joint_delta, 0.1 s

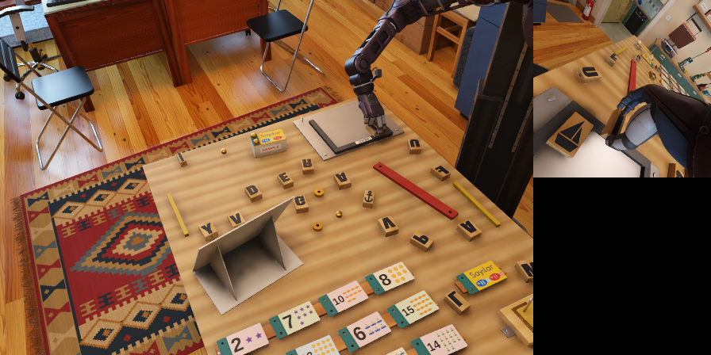R joints -47 48 31 92 100 -59 -84, 220 -431 71, 1 0 -100, 69 72 1, 46, tips 12 9 104, 20 67 105, 5 67 105, -8 37 47, -18 35 43. Torso joints 852. Base. Camera 1416 -252 1005, -65 -31 -70, -37 92 -7

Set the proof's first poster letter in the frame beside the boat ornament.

R462485549481522471457485t500513499i499493500m500494499r500500500l500500500 B500500500
